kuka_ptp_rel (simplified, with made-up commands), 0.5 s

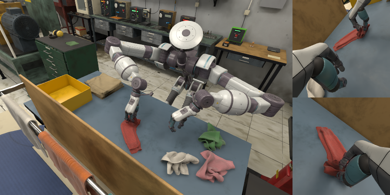R joints 146 36 -113 116 65 -66 85, 731 -42 43, -8 0 -100, 100 4 -8, 1, tips 23 48 152, 31 71 154, 6 70 153. L joints 120 73 -75 124 83 -63 18, 659 257 105, -1 0 -100, -82 57 1, 20, tips 21 -38 153, 30 -78 154, 6 -79 154. Torso joints 266. Base. Camera 1312 462 825, -65 -45 -61, -60 80 5

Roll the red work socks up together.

R: PTP_REL {A1 -0.77, A2 -3.57, A3 2.93, A4 -12.61, A5 21.28, A6 -3.58, A7 -20.06}
R: GRIP(0.0)
R: SET_thumb({thumb_x -0.7, thumb_y 1.6, thumb_z -0.4})
R: SET_middle({middle_x 0.0, middle_y -1.5, middle_z 0.2})
L: PTP_REL {A1 0.14, A2 0.02, A3 0.09, A4 0.02, A5 0.12, A6 -0.12, A7 -0.01}
L: GRIP(20.4)
SET_torso({t1 -1.3})
